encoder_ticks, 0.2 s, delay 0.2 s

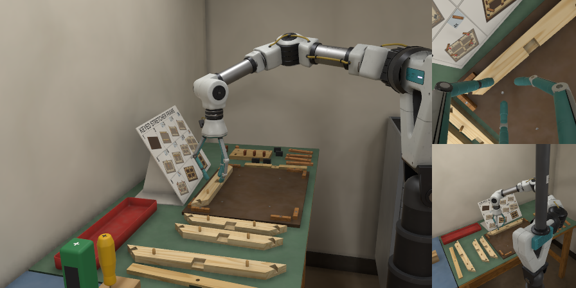R joints 103 38 -121 79 -76 70 27, 598 -198 87, 0 -1 -100, -99 -16 0, 46, tips 0 -28 199, 25 14 199, -27 16 199. Torso joints 413. Base. Camera 446 1044 556, 11 -96 -27, -99 -11 -2
3224,2476,671,2943,1188,2844,2354,46,0,-28,199,25,14,199,-27,16,199,413,0,0,2048

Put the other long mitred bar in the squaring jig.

3192,2338,715,2909,1192,2851,2206,43,0,-29,199,25,14,199,-25,14,199,415,0,0,2048
